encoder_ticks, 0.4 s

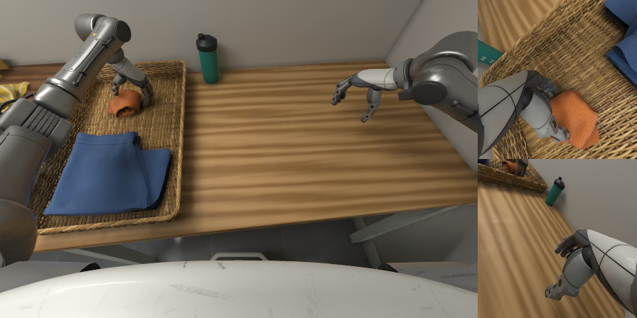R joints 24 70 -21 127 68 -66 15, 567 -325 924, 0 0 -100, 81 58 0, 77, tips 11 4 134, 25 97 136, 6 98 135, -11 98 131. L joints 54 41 -32 63 65 -95 -65, 723 404 827, -4 47 -88, -9 88 47, 84, tips 11 -2 134, 24 -102 135, 6 -102 135, -11 -100 131. Torso joints 677. Base. Head 0 58. Camera 124 0 1361, 53 0 -85, 0 -100 0
2321,2846,1806,3488,2826,1296,2219,77,11,4,134,25,97,136,6,98,135,-11,98,131,2657,2509,1688,2765,2785,963,1307,84,11,-2,134,24,-102,135,6,-102,135,-11,-100,131,677,0,0,2048,2049,2709

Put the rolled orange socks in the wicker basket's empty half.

2321,2846,1806,3489,2826,1296,2220,77,11,5,134,25,98,136,6,97,135,-11,98,131,2651,2511,1714,2761,2818,967,1295,85,11,-2,134,25,-105,135,6,-100,135,-11,-101,131,677,0,0,2048,2049,2708
